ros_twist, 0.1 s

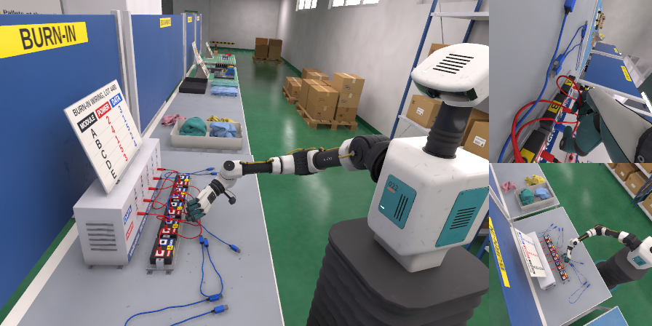R 515 -498 922, 86 -19 -47, 21 98 -2, 17, tips 17 24 106, 17 69 107, 6 43 74, -10 40 66, -22 40 59. Base. Camera 635 440 1619, -31 -84 -44, -95 31 8

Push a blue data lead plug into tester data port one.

twist: {linear: {x: -0.063, y: 0.136, z: 0.089}, angular: {x: 0.00, y: 0.00, z: 0.00}}
gripper: {position: 0.016}
thumb: {thumb_x: 0.000, thumb_y: 0.000, thumb_z: 0.000}
index: {index_x: 0.000, index_y: 0.000, index_z: 0.000}
middle: {middle_x: 0.000, middle_y: 0.000, middle_z: 0.000}
ring: {ring_x: 0.000, ring_y: 0.000, ring_z: 0.000}
little: {little_x: 0.000, little_y: 0.000, little_z: 0.000}
cmd_vel: {linear: {x: 0.000, y: 0.000}, angular: {z: 0.00}}
